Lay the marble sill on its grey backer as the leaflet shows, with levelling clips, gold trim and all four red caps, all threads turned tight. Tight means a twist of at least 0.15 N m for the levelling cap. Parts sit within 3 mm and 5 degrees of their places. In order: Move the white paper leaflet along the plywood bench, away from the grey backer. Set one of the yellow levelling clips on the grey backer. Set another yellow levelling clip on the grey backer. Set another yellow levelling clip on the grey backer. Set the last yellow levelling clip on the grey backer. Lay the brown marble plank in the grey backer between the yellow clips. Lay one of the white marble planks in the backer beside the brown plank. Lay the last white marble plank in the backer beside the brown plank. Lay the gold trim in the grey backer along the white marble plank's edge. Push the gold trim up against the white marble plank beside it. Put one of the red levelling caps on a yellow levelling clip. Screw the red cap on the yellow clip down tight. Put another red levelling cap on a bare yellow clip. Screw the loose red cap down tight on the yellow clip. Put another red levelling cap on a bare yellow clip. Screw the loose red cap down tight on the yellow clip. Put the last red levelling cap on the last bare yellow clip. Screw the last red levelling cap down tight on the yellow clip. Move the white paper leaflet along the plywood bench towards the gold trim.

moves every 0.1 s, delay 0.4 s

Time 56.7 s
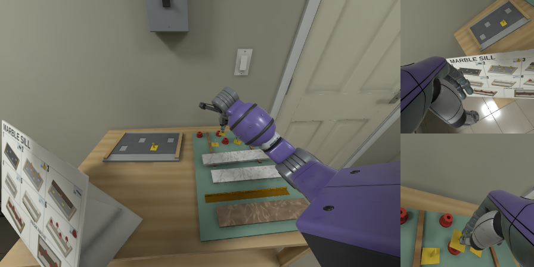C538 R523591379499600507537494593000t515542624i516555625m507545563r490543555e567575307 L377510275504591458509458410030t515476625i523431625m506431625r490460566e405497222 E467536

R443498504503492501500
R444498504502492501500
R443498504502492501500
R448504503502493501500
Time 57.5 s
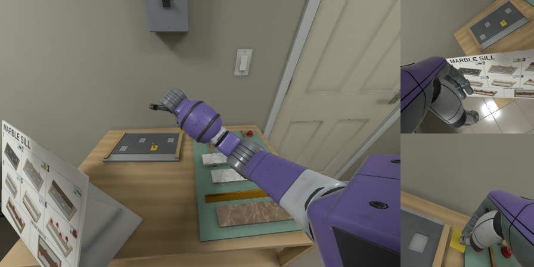C538 R474589381495599512514489598000t515542624i516555625m507545563r490543555e532570312 L377510275504591458509458410030t515476625i523431625m506431625r490460566e405497222 E467536

R501511501
R501504500
hold
hold
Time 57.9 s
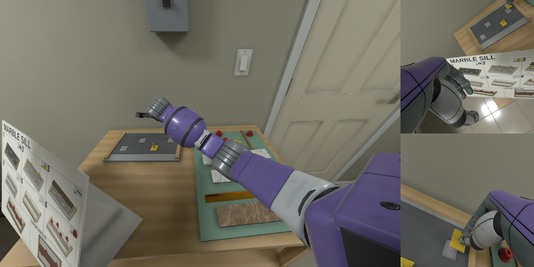C538 R461596382494599514508487599000t515542624i516555625m507545563r490543555e523570309 L377510275504591458509458410030t515476625i523431625m506431625r490460566e405497222 E467536

R500505499502501500500
R500510498504501499500
R499510498
R500507499501500500500
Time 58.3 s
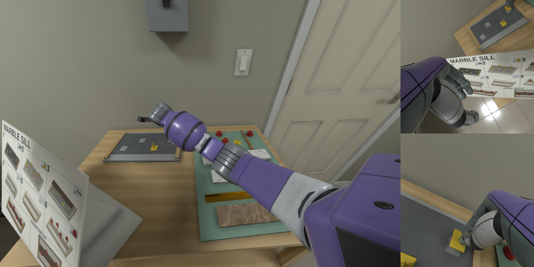C538 R461600382493599514508487599000t515542624i516555625m507545563r490543555e524572308 L377510275504591458509458410030t515476625i523431625m506431625r490460566e405497222 E467536

R501504498
R502502498
R501501500497500498500
R499502502494500495500
